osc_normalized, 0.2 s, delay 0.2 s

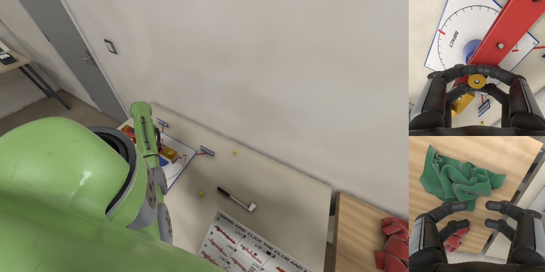R 227 -644 195, 0 0 -100, -31 95 0, 28, tips 18 -22 130, 18 22 130, -18 22 130, -18 -22 130. L 358 508 162, -1 0 -100, 86 51 -1, 0, tips 19 5 130, 18 -5 131, -18 -4 131, -18 5 131. Base. Camera 96 37 849, 52 31 -79, 51 -86 0

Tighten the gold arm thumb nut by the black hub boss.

[0.000, 0.000, 0.000, 0.000, 0.000, 0.000, 0.55, 0.000, 0.000, 0.000, 0.000, 0.000, 0.000, 0.000, 0.000, 0.000, 0.000, 0.000, 0.000, 0.000, 0.000, 0.000, 0.002, 0.003, -0.019, 1.00, 0.000, 0.000, 0.000, 0.000, 0.000, 0.000, 0.000, 0.000, 0.000, 0.000, 0.000, 0.000, 0.000, 0.000, 0.000]
